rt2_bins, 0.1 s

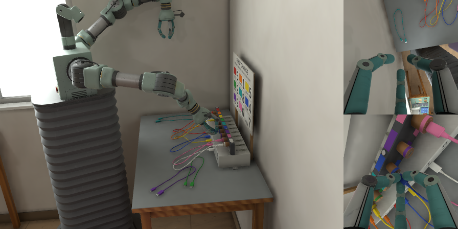R 638 -304 112, 58 -22 -78, -74 25 -62, 7, tips 0 -9 143, 11 6 144, -11 6 144. L 599 177 528, 0 0 -100, 0 -100 0, 30, tips 0 23 147, 20 -11 147, -20 -11 147. Camera -118 -1737 902, 32 86 -39, 93 -37 -7

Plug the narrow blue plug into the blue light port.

0 128 128 128 128 128 128 255 128 128 128 128 128 127 128 128 128 128 128 128 128 128 128 200 128 128 128 128 128 128 128 128 128
